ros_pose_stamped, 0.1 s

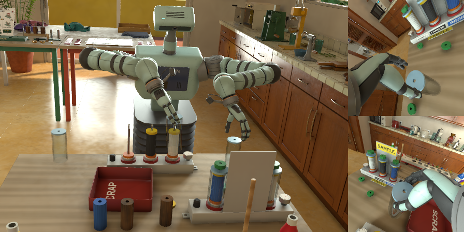R 666 -43 1052, 2 50 -87, 100 -3 1, 48, tips 13 8 104, 20 68 105, 6 70 105. L 573 215 950, 0 0 -100, -81 -59 0, 70, tips 13 2 105, 20 -81 106, 6 -80 106. Base. Camera 1814 -223 1518, -92 14 -37, 13 99 7
right_pose: {position: {x: 0.6662, y: -0.0427, z: 1.0518}, orientation: {x: -0.691, y: -0.674, z: -0.189, w: 0.178}}
right_gripper: {position: 0.0481}
right_thumb: {thumb_x: 0.0126, thumb_y: 0.0080, thumb_z: 0.1044}
right_index: {index_x: 0.0203, index_y: 0.0678, index_z: 0.1050}
right_middle: {middle_x: 0.0058, middle_y: 0.0697, middle_z: 0.1049}
left_pose: {position: {x: 0.5726, y: 0.2153, z: 0.9500}, orientation: {x: -0.890, y: 0.455, z: 0.001, w: 0.000}}
left_gripper: {position: 0.0702}
left_thumb: {thumb_x: 0.0126, thumb_y: 0.0023, thumb_z: 0.1046}
left_index: {index_x: 0.0198, index_y: -0.0807, index_z: 0.1058}
left_middle: {middle_x: 0.0056, middle_y: -0.0802, middle_z: 0.1056}
base: {forward: 0.0000, left: 0.0000, turn_left: 0.000}

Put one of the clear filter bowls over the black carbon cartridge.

right_pose: {position: {x: 0.6358, y: -0.0654, z: 1.0852}, orientation: {x: -0.690, y: -0.675, z: -0.186, w: 0.181}}
right_gripper: {position: 0.0334}
right_thumb: {thumb_x: 0.0141, thumb_y: 0.0337, thumb_z: 0.0996}
right_index: {index_x: 0.0190, index_y: 0.0551, index_z: 0.1032}
right_middle: {middle_x: 0.0055, middle_y: 0.0558, middle_z: 0.1020}
left_pose: {position: {x: 0.5725, y: 0.2152, z: 0.9501}, orientation: {x: -0.890, y: 0.455, z: 0.001, w: 0.000}}
left_thumb: {thumb_x: 0.0127, thumb_y: 0.0022, thumb_z: 0.1046}
left_index: {index_x: 0.0198, index_y: -0.0809, index_z: 0.1057}
left_middle: {middle_x: 0.0056, middle_y: -0.0804, middle_z: 0.1056}
